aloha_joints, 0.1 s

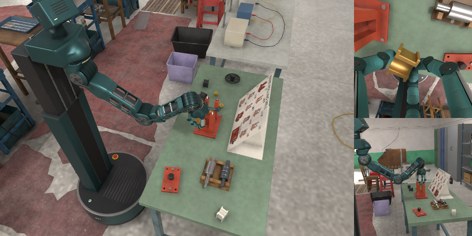R joints -3 48 85 41 -110 132, 606 91 212, 0 1 -100, -30 -95 -1, 22, tips 0 -40 152, 8 5 149, -8 5 151. Torso joints 662. Base. Camera 802 -744 1233, -23 62 -75, 95 32 -2
[-0.044, 0.839, 1.477, 0.708, -1.925, 2.305, 0.15, 0.000, -0.040, 0.152, 0.008, 0.005, 0.149, -0.008, 0.005, 0.151, 0.662, 0.000, 0.000, 0.000]

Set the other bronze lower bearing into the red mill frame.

[-0.135, 0.903, 1.346, 0.717, -1.891, 2.237, 0.05, 0.000, -0.022, 0.147, 0.008, -0.004, 0.147, -0.003, -0.008, 0.145, 0.662, 0.000, 0.000, 0.000]
